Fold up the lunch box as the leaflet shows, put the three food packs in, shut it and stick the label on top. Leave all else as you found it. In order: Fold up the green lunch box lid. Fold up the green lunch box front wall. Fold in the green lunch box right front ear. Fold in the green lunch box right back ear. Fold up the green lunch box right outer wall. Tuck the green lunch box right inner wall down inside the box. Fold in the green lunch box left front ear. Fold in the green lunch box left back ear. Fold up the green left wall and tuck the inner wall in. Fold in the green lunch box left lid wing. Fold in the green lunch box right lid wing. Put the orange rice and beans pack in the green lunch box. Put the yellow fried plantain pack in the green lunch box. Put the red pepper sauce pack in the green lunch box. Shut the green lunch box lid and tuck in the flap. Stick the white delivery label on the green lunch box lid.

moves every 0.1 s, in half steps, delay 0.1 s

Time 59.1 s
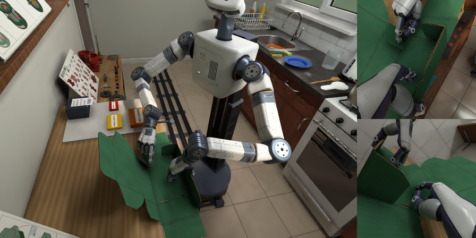C540 R473698407490590457496457410000t533578595i530611621m505540564r490537558l478537554e451658528 L515694379531595493593468479064t513484623i521402627m503407625r488400622l472397603e601654382

Ri499500500 Li498493498
hold
Ri499499501
Ri499499501
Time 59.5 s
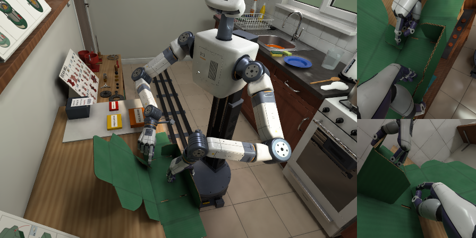C540 R473698407489590457496456410000t533578595i529611621m505540564r490537558l478537554e452658528 L515694379531595493592468479064t513484623i520402627m503407625r488400622l472397603e601654382

R497502506
R500500545496498499500 Li500493498
R503496591492496500500i499499500e497504602
R507494617487496501500e505504632
R513494617486496500500
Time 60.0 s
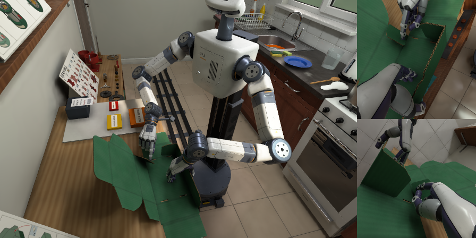C540 R474698416490588454497454411000t533578595i529610622m505540564r490537558l478537554e451659538 L515694379531595493593469479064t513484623i521402627m503407625r488400622l472397603e602654382

R531500613487498499500i501500500
R548504607487502496500
R565510596487508496500
R574514590489512494500e594532602
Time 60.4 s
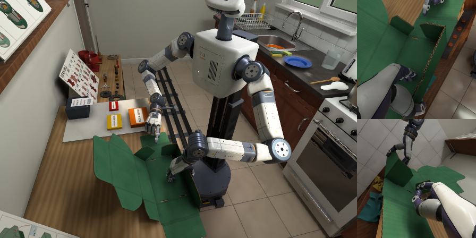C540 R480697440491584446498446416000t533578595i529610622m505540564r490537558l478537554e458661564 L515694379531595493593469479064t513484623i521402627m503407625r488400622l472397603e602654382

R579514587489514494500e604526597
R574512582490512493500
R548510551
R518506518
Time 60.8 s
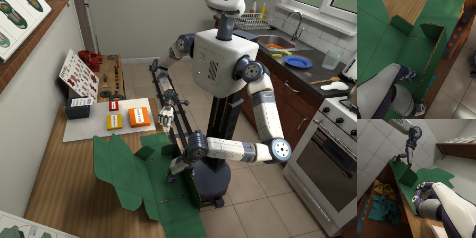C540 R495699458489579440489439421000t533578595i529610622m505540564r490537558l478537554e478666584 L515694379531595493593469479064t513484623i521402627m503407625r488400622l472397603e602654382

R500502497500502500500 Li501493498
hold
R497502497500500500500 Li501493498
hold
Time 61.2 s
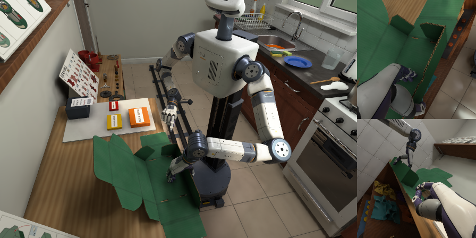C540 R498699460489579440487439422000t533578595i529610622m505540564r490537558l478537554e482667587 L515694379531595493593468479064t513484623i521402627m503407625r488400622l472397603e602654382

Li500493498
R508520489497508500500
R528554474494522500500 Li499493498
R542578460493534501500e660582467
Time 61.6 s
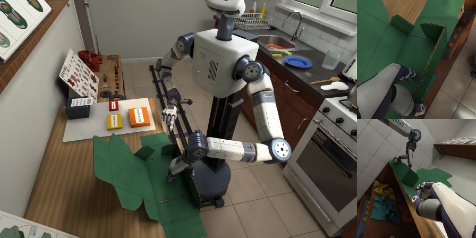C540 R498700460488578439486438423000t533578595i529610622m505540564r490537558l478537554e484668587 L515694379531595493593468479064t513484623i521403627m503407625r488400622l472397603e602654382

R542584455492540503500e664570451 Li498493498
R521564450494536503500e624552440
R486534446496528501500
R463494455499518501500
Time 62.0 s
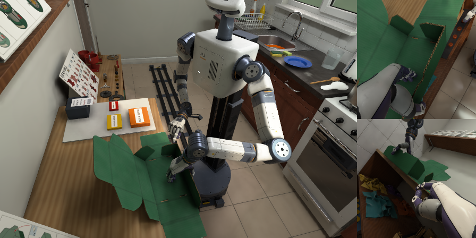C540 R505715451472575440469434432000t533578595i529610622m505540564r490537558l478537554e514682578 L515694379531595493593469479064t513484623i521402627m503407625r488400622l472397603e601654382

R465458476497506503500 Li500493498
R470432496497496503500
R466424509497494503500i499502499 Li502494498
R463418506497494500500e438486514 Li504494498
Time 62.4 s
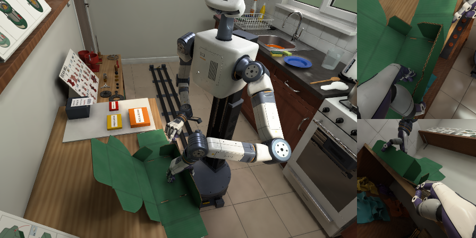C540 R498707446467573440466431435000t533578595i529607623m505540564r490537558l478537554e513684574 L515694379531595493593469479067t513484623i519397625m503407625r488400622l472397603e601654382

R465416499497494500500i499504498e431490502 Li505494498
R474416480i499505498e439500476 Li507494498
R486422463501502499500e459514448 Li507494498
R497432446503508497500i500504499 Li507494498
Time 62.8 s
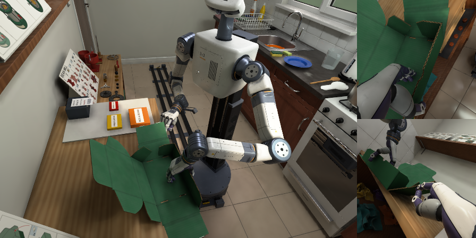C540 R492692446469572438468431435000t533578595i528608622m505540564r490537558l478537554e503683573 L515694379531595492593468480067t513484623i521396625m503407625r488400622l472397603e602654382

R507444434504512499500
R514456424504518499500i501503499 Li504494497
R521470416501524499500 Li501494497
R520482432501522499500e562518401
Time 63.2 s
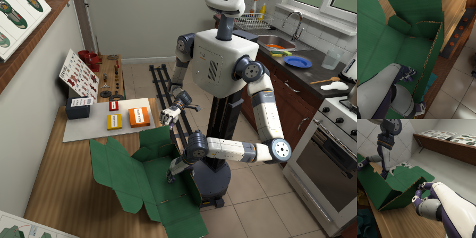C540 R493680433465574442462433437000t533578595i528611621m505540564r490537558l478537554e505689554 L515694378531595492593468480068t513484623i523395625m503407625r488400622l472397603e602654382

R511492463i501501499 Li501493497
R500498492500504500500i501500500
hold
Ri501499500
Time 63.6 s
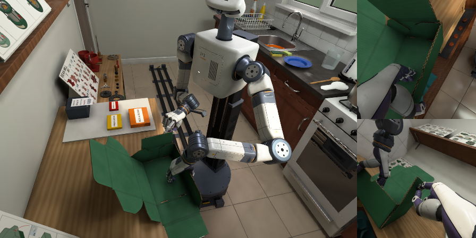C540 R496677425460574446456433440000t533578595i528612620m505540564r490537558l478537554e513691541 L515694379531595493593469480068t513484623i522395624m503407625r488400622l472397603e602654382

Ri500498501 Li502493497
Rt500497503m500500501
Rt498480518i497497502m500497514r500498505l500499502
Rt491446532i496495503m499516546r499502536l502496518
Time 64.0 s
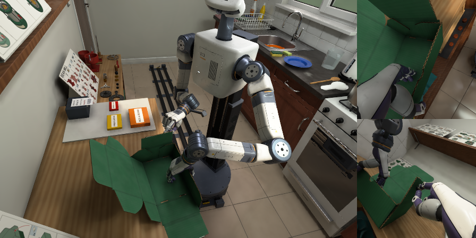C540 R496677425460574446456433441000t533578595i528611621m505540564r490537558l478537554e513692541 L515694379531595493593468480068t513484623i522395624m503407625r488400622l472397603e602654382

Rt488421526i494494503m499544558r497530560l499511545
Rt487438513m499565544r497564556l493547551
Rt489456498i497499501m499553518r498563530l492566531
Rt493479496m500528502l496556505
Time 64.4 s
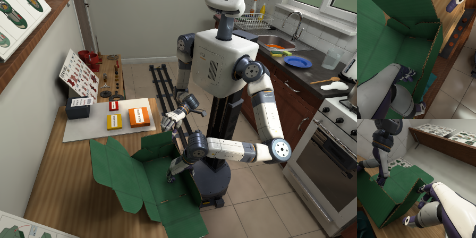C540 R496677425460574446456433441067t522508628i522605624m504576623r488561617l477546599e513692541 L515694379531595493593468480068t513484623i522395625m503407625r488400622l472397603e602654382

Rm500511500r500517498l499526495
Rm500505500r500509498l500511495
Rt503508501m500488500r500495500l500494503
Rt504511502i501503499m500488501r500493501l500492504
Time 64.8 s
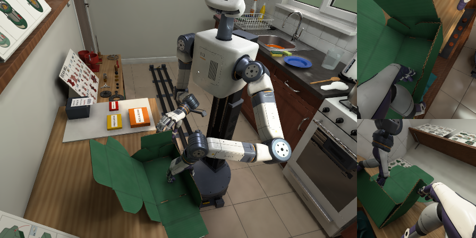C540 R496677425460574446456433441096t515488623i521604625m504606626r487605622l472601604e513692541 L515694379531595493593468480068t513484623i522395625m503407625r488400622l472397603e602654382

Rt503513501i501504498m500489500r500492501
Rm500495499r500495499
Ri501503499r500496499
Rr500496499
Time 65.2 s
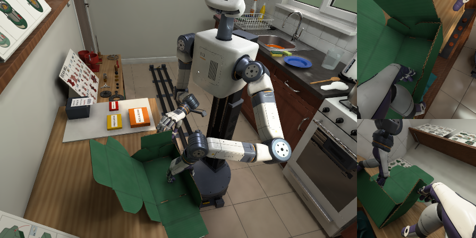C540 R496677425460574446456433441081t519502625i521605624m504592626r487594622l472593608e513692541 L515694379531595493593468480068t513484623i522395625m503407625r488400622l472397603e602654382

hold
hold
hold
hold
Re486500497
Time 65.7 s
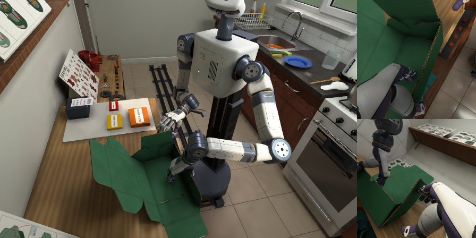C540 R496677425460574446456433441082t519502624i521607624m504591625r487592622l472593608e513692541 L515694379531595493593468480068t513484623i522395625m503407625r488400622l472397603e602654382

Re450496490
Re419490485
Re405482479
R499502496e408478476
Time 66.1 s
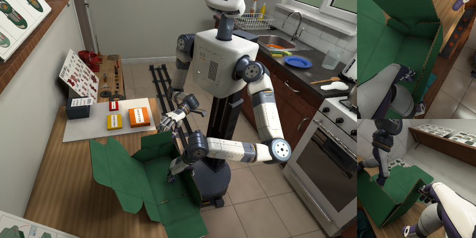C540 R496677425459574446456433441082t519502624i521608623m504591625r487592622l472593608e499690539 L515694379531595493593468480068t513484623i522395625m503407625r488400622l472397603e602654382

Re411472471
Re415468469
Re418464466
R499500499e424460463
